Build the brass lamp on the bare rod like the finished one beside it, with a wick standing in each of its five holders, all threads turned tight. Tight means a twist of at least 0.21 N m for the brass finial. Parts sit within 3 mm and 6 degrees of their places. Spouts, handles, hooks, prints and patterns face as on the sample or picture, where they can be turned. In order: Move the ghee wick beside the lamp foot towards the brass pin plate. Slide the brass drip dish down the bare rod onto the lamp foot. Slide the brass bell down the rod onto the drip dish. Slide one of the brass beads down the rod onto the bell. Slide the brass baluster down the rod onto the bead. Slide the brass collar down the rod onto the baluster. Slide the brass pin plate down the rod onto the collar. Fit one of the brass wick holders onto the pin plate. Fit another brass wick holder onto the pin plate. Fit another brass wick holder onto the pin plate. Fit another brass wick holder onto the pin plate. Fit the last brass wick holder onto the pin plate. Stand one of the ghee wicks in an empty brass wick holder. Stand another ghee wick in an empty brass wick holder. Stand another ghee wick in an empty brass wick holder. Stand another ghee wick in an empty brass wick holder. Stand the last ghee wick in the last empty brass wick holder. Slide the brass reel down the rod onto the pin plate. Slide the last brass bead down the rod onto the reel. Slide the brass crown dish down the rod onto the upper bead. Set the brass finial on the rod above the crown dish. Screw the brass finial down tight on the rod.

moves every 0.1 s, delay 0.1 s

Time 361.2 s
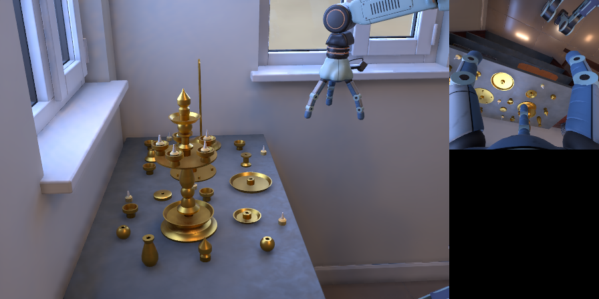C523 R578600552500600499490499400142t500418647i571541647m429541647e649520505

hold
R500498500
R500493500e501494500
R500487500e501486501
R500481500e501480501
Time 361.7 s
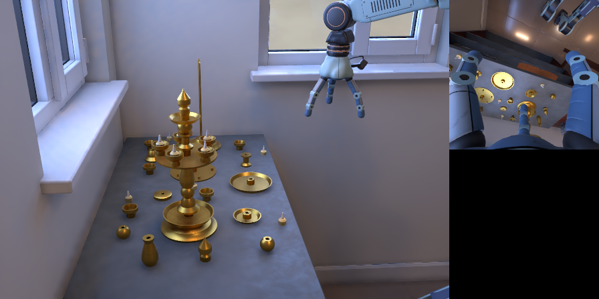C523 R578597552499600499490499400142t500418647i571541647m429541647e649517505

R500477500e501479501
R500474500e501480500
R499477500e501481500
R499479500e500481501
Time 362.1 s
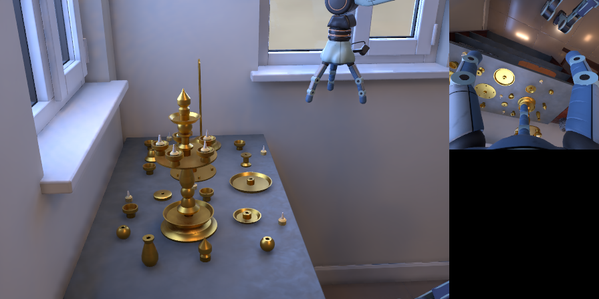C523 R578586552499600499490499400142t500418647i571541647m429541647e649509505

R499480500e500480500
R500480500e501480500
R500481500e501480500
R500480500e500479500
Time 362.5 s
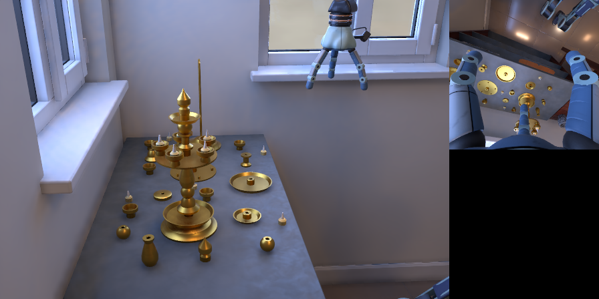C523 R578577552499600499490499400142t500418647i571541647m429541647e649500506

R499478500e500477500
R499479500e500477500
R499479500500500501500e500476500
R500480500e500476501
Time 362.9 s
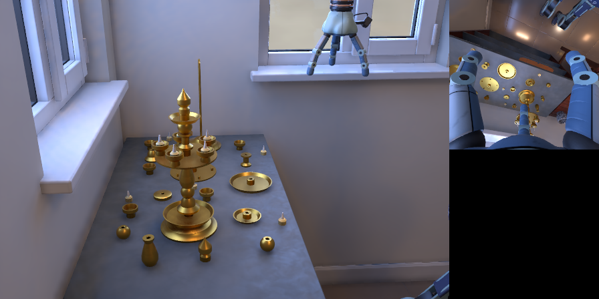C523 R577569552499600499490499400142t500418647i571541647m429541647e649492506

R500479500e500475501
R500483500e499475502
R500489500500500499500e498477502
R501496500e498487502
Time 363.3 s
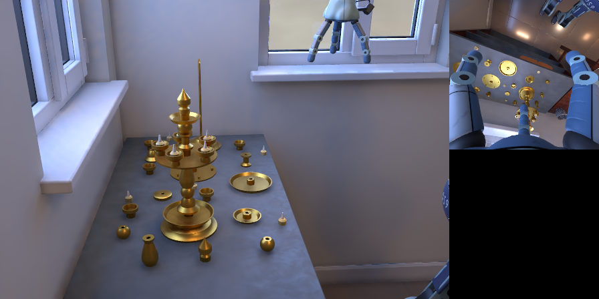C523 R578561552499600499490499400142t500418647i571541647m429541647e650482506

hold
hold
hold
R500498500
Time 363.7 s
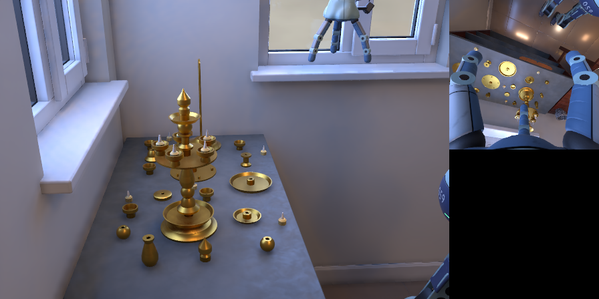C523 R578561552500600499490499400142t500418647i571541647m429541647e649478507

hold
B501499500
B503496501
B505492502
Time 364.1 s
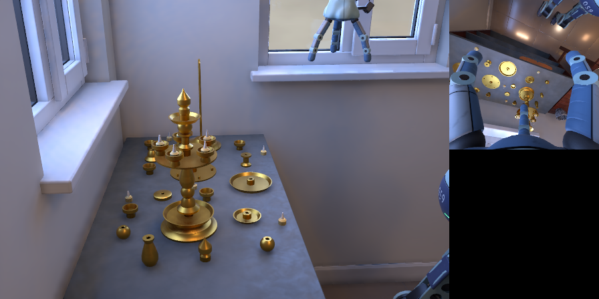C523 R578561552499600499490499400142t500418647i571541647m429541647e649478507

B508488504
B511484505
B514480505
B515477506
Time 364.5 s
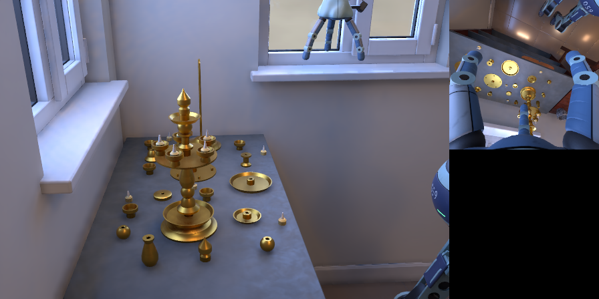C523 R573561558499600499492499400142t500418647i571541647m429541647e645478514

B517473507
B519470508
B521469509
B523467509
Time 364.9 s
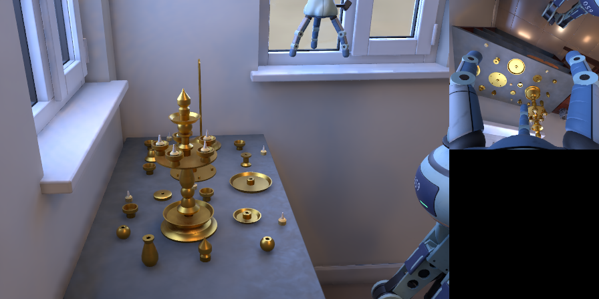C523 R565561570499600499494499400142t500418647i571541647m429541647e638478527

B524465510
B524464510
B525463510
B525463510
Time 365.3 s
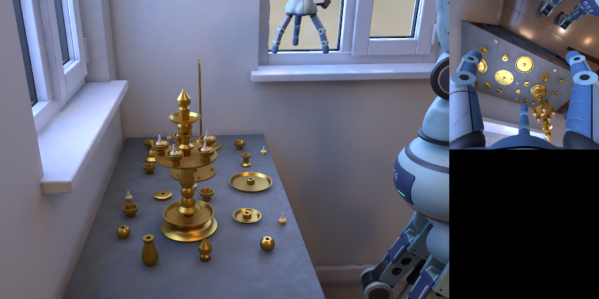C523 R553561583499600499497499400142t500418647i571541647m429541647e627478543

B525463510
B525463510
B524464510
B524464510
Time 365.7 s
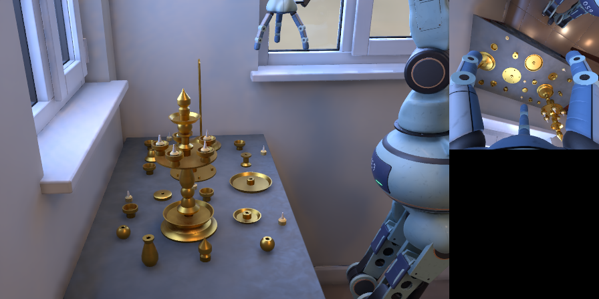C523 R541561597499600499500499400142t500418647i571541647m429541647e617478559

B522467510
B521469509
B519471508
B517474507
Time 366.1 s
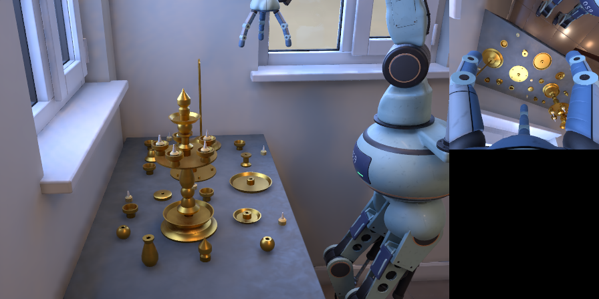C523 R532561607499600499503499400142t500418647i571541647m429541647e609478569

B515477506
B513481505
B511485504
B508488503
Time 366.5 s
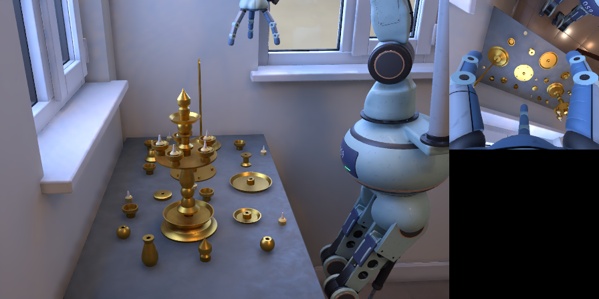C523 R524561615500600499504499400142t500418647i571541647m429541647e601478580

B505491502
B503496502
hold
hold
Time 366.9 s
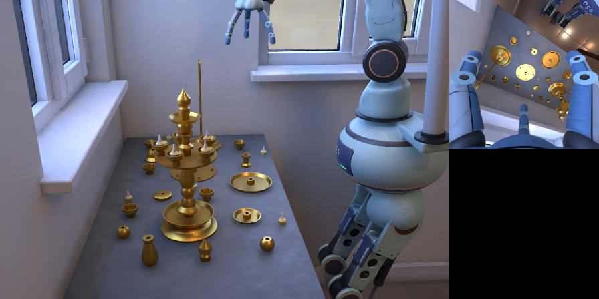C523 R522561617500600499505499400142t500418647i571541647m429541647e599478583

hold
hold
hold
hold
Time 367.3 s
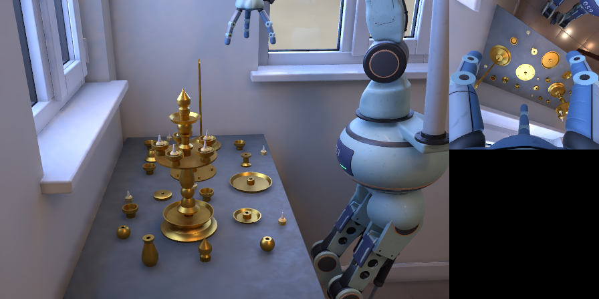C523 R522561617499600499505499400142t500418647i571541647m429541647e599478582

R499501500t500501500i499500500m501500500
R493506501501503500500t500512500i490494500m510494500
R485512502502506501500
R480517502503508501500t500510499i491495499m509495499
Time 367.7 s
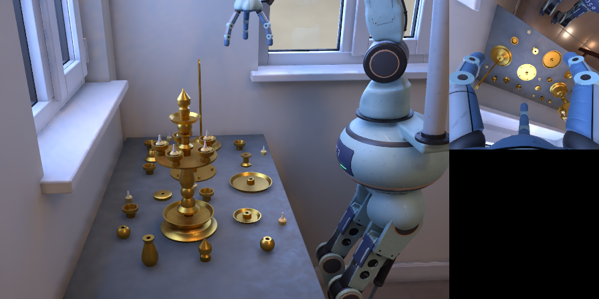C523 R519563617499600501501501400127t500428647i562536647m438536647e596479583

R478519502503509501500t500507499i491495499m509495499
R479518502503509502500t500506500i490494500m510494500
R480518502503510502500t500505500i490494500m510494500
R481517501503510502500t500506500i489494500m511494500
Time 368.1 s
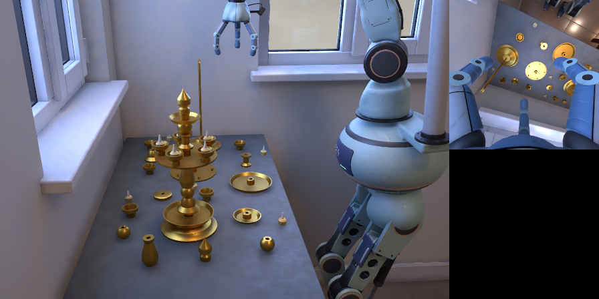C523 R510570618498600505488505401108t500436647i553530647m447530647e590481585

R481516501503510502500t500507500i490494500m510494500
R482516501503510502500t500508500i490494500m510494500
R483516501503510503500t500509500i490494500m510494500
R484515501503510503500t500509500i490494500m510494500
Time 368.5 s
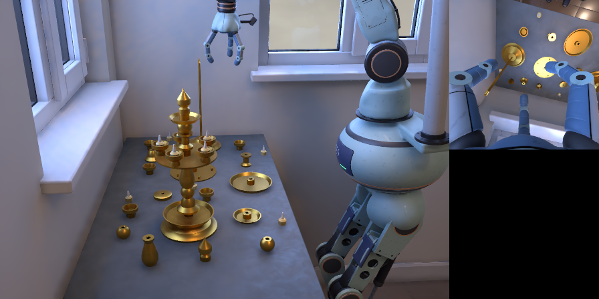C523 R502577619497599510473509404083t500445646i540523647m460523647e582484587

R485514500504510503500t500509500i490494500m510494500
R484515500504510503500t500512500i490494500m511494500
R485514500503509503500t500512500i489494500m511494500
R485514500502509503500t500512500i494497500m505498500
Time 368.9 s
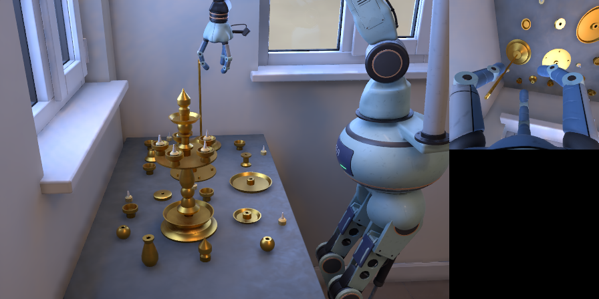C523 R494585619495599516457512411051t500460647i527515647m474515647e574488587

R486514500503510503500t500512500i495497500m505497500
R486514500503510503500t500512500i497498500
R486514501503510503500t500505498i491495497m509494497
R486513501503509503500t500504500i499499500m501499500
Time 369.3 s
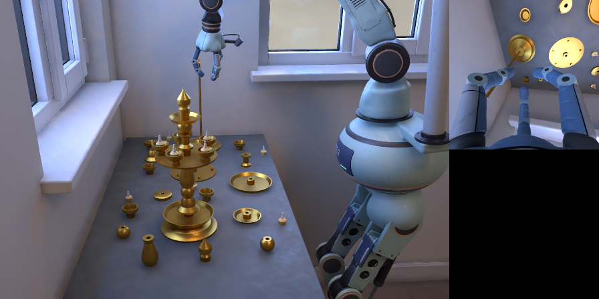C523 R488591620494598521443514419032t500474646i520512646m480512646e568492588

R486514501503509503500t500506498i492496497m508496497
R486514501502510504500t500513496i486492493m515492493
R487514501502510504500t500500501i503502501m497502501
R488514502503509504500
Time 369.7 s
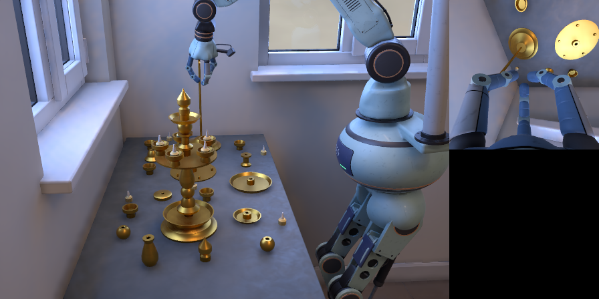C523 R483596620493597525432514428011t500482643i510506642m490506642e563495588

R488513502503509504500
R487514502503509504500
R487514503502509504500
R488513504502509505500
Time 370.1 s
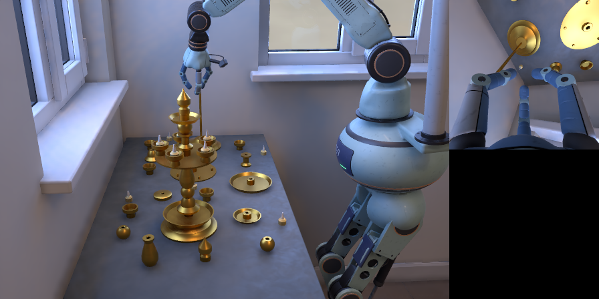C523 R477603622491595531421512440031t500476647i521512646m480512646e556501588

R489514505503510505500
R488514505503510505500
R488515505502509505500
R489515505502509504500
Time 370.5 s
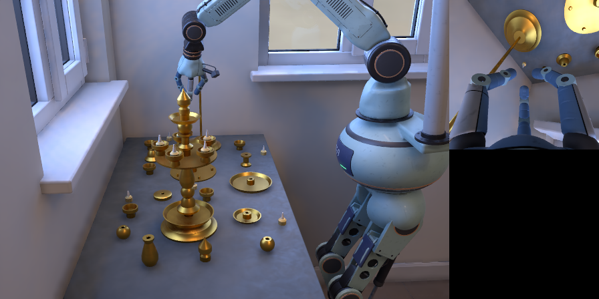C523 R471609624490593535412508453032t500476647i521512646m479512646e551507588

R489514506502509505500
R489514507502509505500
R489514508503509505500
R489514508503509505500
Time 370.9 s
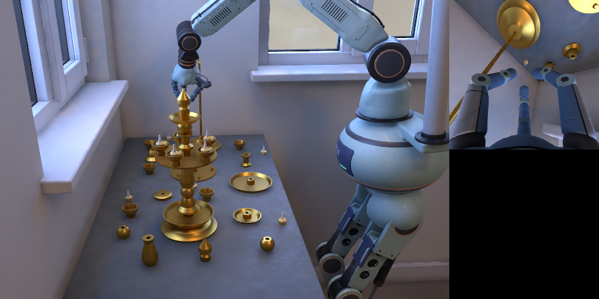C523 R466615627489591540406504466032t500476647i521512646m479512646e546513589

R490514508502509505500
R490515510502509506500
R490515511502508506500
R490515510502508506500
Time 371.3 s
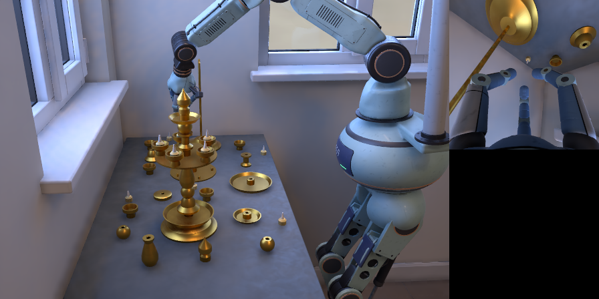C523 R462621631488589544403498478032t500476647i521512646m479512646e543518590

R491516510502508506500
R491516511502509506500
R491516512502509506500
R491517513502508506500
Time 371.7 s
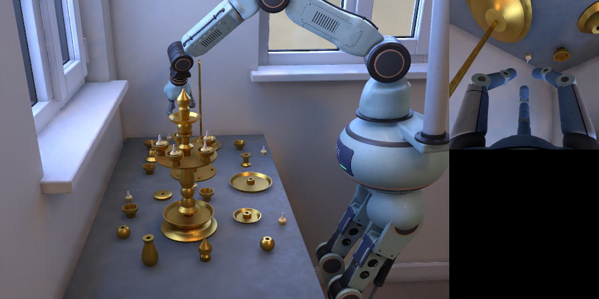C523 R458629636486586549401489492032t500476647i521512646m479512646e537527592

R491519513502508506500
R492520513502509506500
R492521513503508506500
R492522513502508507500
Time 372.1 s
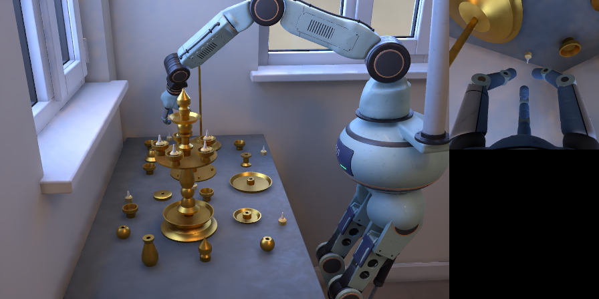C523 R454637643485583554402480504032t500476647i521512646m479512646e533537594

R493524513502508507500
R494525512502507506500
R496523509502506505500
R498514505501503504500
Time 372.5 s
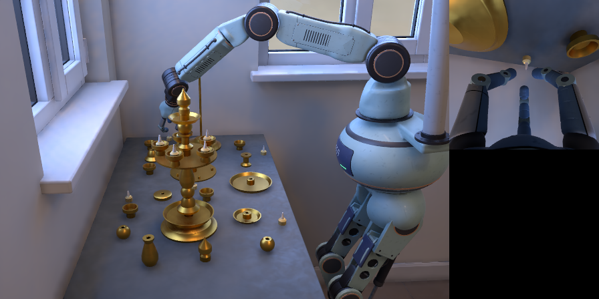C523 R451648648485580558405472515032t500476647i521512646m479512646e530548596

R499506502
hold
hold
hold
R497506505
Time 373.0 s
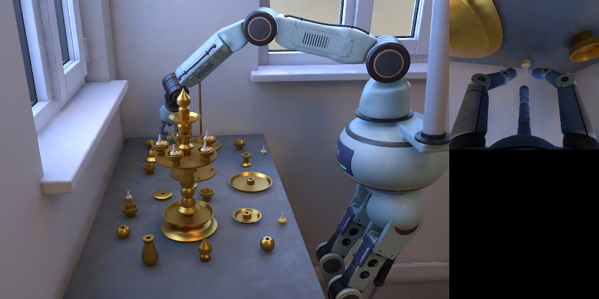C523 R451649648484580558406470515032t500476647i521512646m479512646e530549596

R494513510
R494517512500501500500
R496516511
R497514508
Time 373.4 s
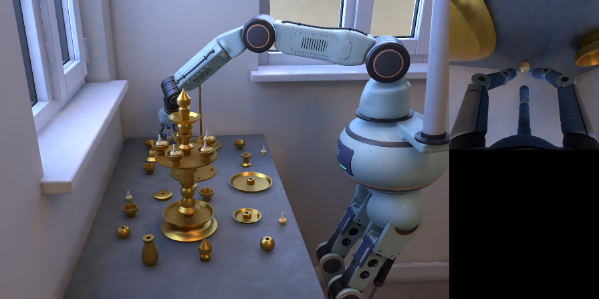C523 R449654652484580558406470516032t500476647i521512646m479512646e529555598

R498512506
R499507504
hold
hold
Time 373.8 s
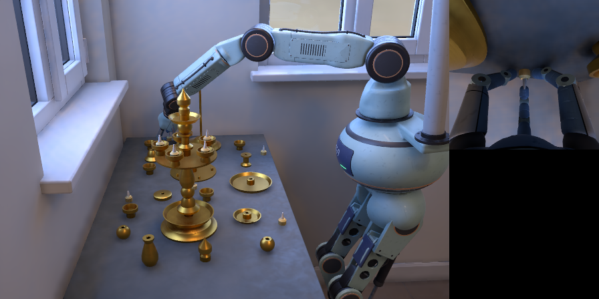C523 R449658654484580558406470516031t500477646i521512646m479512646e529561600

Rt500503500i496498500m504498500
hold
R499502500t500504501i496497500m504497500
Rt500500501i499499499m502499499
R500501500t500503499i495496498m506497498
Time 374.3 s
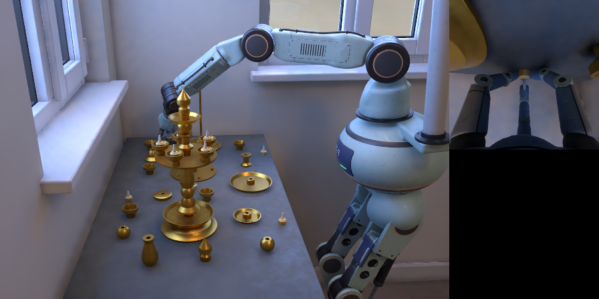C523 R448659655484580558406470516023t500481646i517510646m483510646e529562600

Rm505497498
Rt500503499
hold
hold
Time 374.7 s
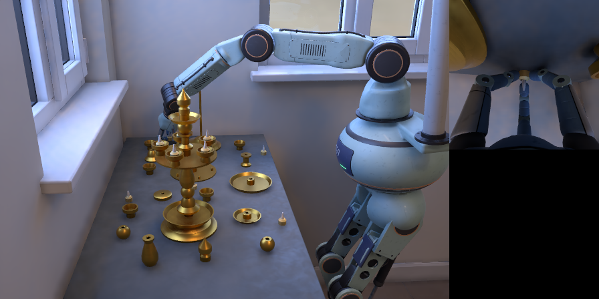C523 R449659655484580558406470516017t500482646i515510646m488507645e529562600

R499501500t500503499i496496498m501499499
R499502500t500502499i498497499m500500501
hold
hold
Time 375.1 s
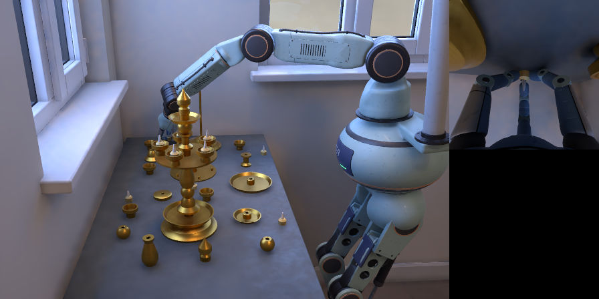C523 R448659654484580558406470516016t500483646i515510646m488507644e529562600

hold
R501492496t500502500i496496498m501499499
R502482491500501500500t500503500m502499499
R505474480500502500500t500502500i497496499m500500499
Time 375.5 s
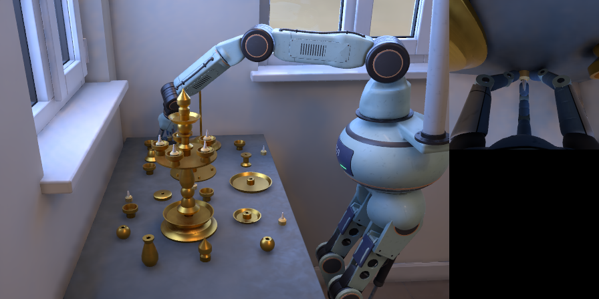C523 R449658654484580558406470516017t500483646i515510646m488507645e529560599

R508472467500503500500t500503499
R511475459500504500500
R512481453500504500500
R513491451500504499500
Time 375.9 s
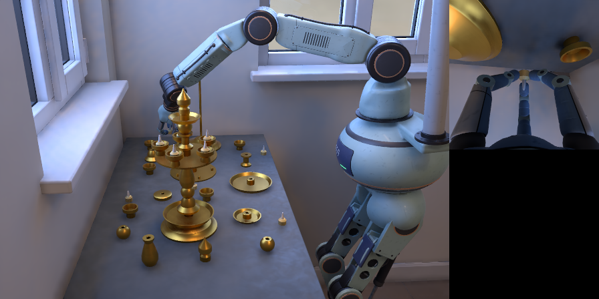C523 R453646639486580559407469520017t500483646i515510647m488507644e530543589

R513499450500505499500
R512511452500504499500i497496498m501500500
R510521459499503500500t500504498i496495498m502499500
R507527472499503500500i497496498m501499500
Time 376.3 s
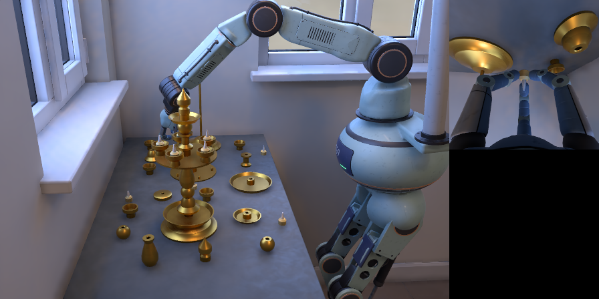C523 R457646620490580560408470525017t500483646i515510647m488507644e530541580

R503525487t500503499
R501517495500501500500
R500506499
R500501500
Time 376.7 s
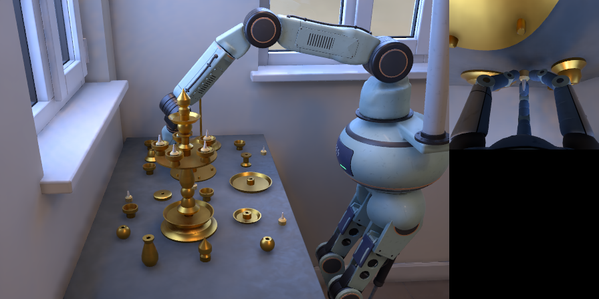C523 R459656612492580560409470528016t500483646i515509646m489506645e529547576

hold
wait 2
R500501500
R500503500i498495498
R500505500
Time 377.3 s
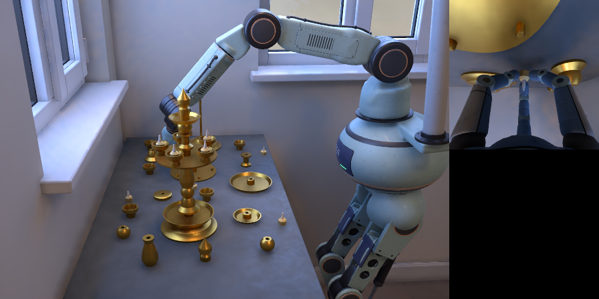C523 R459656612491580560409470528016t500483646i515509646m488506645e529548576

R500506500
R500505500
R500505500
R500504500
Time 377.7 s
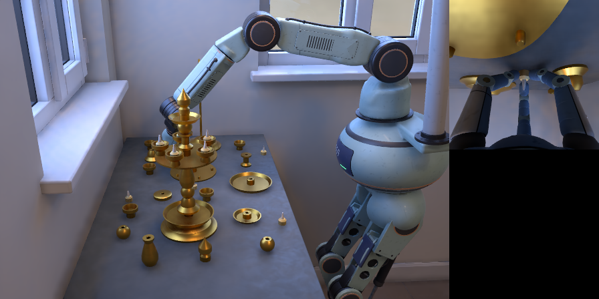C523 R459659612492580560409470528016t500483646i516509646m489506645e528550576

R500500500
hold
hold
hold
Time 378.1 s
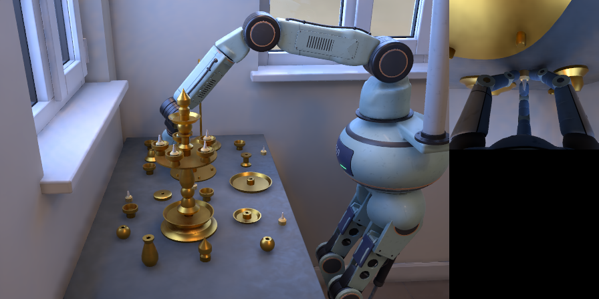C523 R459659612492580560409470528016t500483646i516509646m489506645e528549576

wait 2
Ri497497499
R500499500t500501500i499499500
Rt500499500i501500500m499500500
R500498500t500497500i503501500m497502500
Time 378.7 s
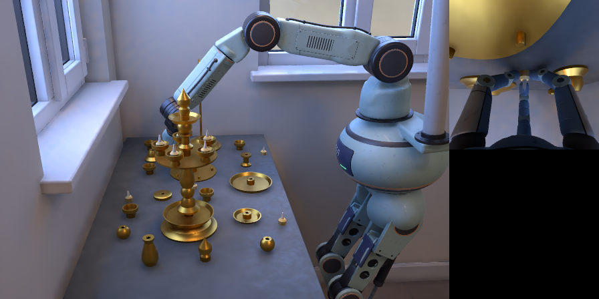C523 R460659612491580560409470528017t500483646i516509647m489506645e528549576

R500498499500500499500t500495499i504502499m495503500
R500497499t500494500i505503500m493504501
R500497499t500496500i502502500m494504501
R500496499i501501500m496503501
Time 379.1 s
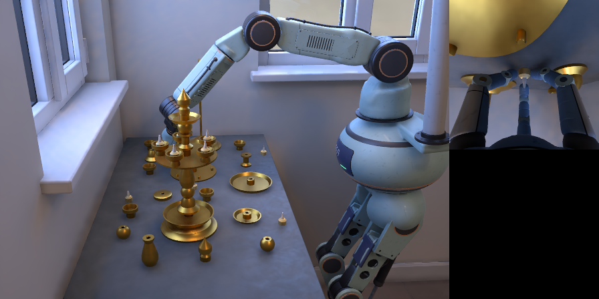C523 R459657612492580560409470528028t500477646i521512646m483510645e528548576

Rm497502501
hold
hold
R503492495499499500500
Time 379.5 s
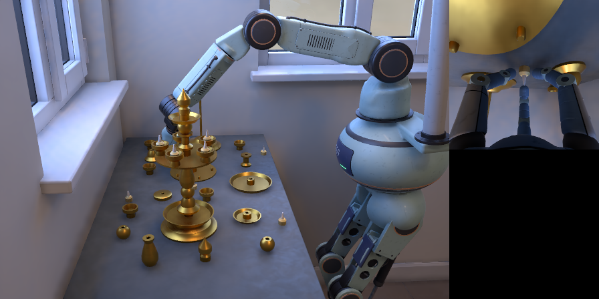C523 R460657611492580560409470528032t500476646i521512646m480512646e528548575

R508483489497498499500
R516478481495497497500
R525477475493495495500t500498500i502501500m498501500
R532479472491493494500
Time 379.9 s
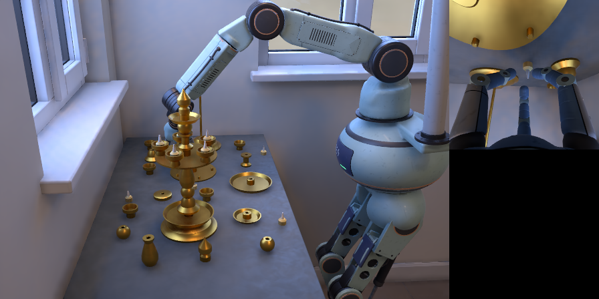C523 R465650605492583555407474525032t500476646i521512646m479512646e533535573

R537481470490492493500
R539485469489492493500
R541487469488491493500
R540489470488491493500
